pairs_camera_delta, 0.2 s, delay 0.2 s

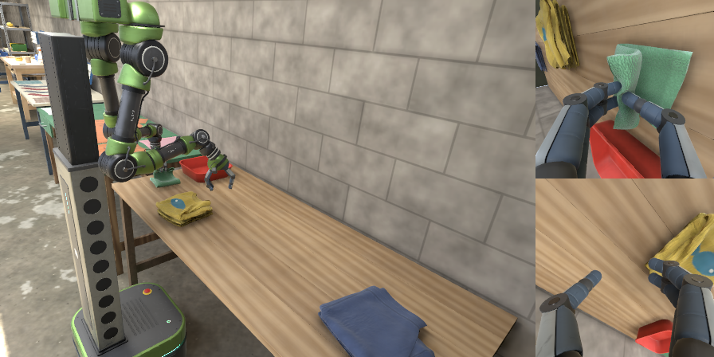R -209 34 1526, 3 88 47, -100 3 1, 65, tips 0 -42 146, 12 40 147, -12 41 147. L -605 -49 1979, 36 91 -21, -48 37 79, 0, tips 0 5 140, 12 -12 146, -12 -13 146. Base. Camera 850, 7 -92 -39

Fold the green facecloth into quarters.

R: position x=+0 y=+0 z=+0 grip=+1 thumb thumb_x=+0 thumb_y=-1 thumb_z=+0 index index_x=+0 index_y=+0 index_z=+0 middle middle_x=+0 middle_y=+1 middle_z=+0 | L: position x=-12 y=+22 z=+24 rotation rx=-1.2 ry=+0.3 rz=-0.9 thumb thumb_x=+0 thumb_y=-15 thumb_z=-9 index index_x=+0 index_y=+21 index_z=-10 middle middle_x=+0 middle_y=+21 middle_z=-10 | base forward=+0 left=+0 turn_left=+0.0
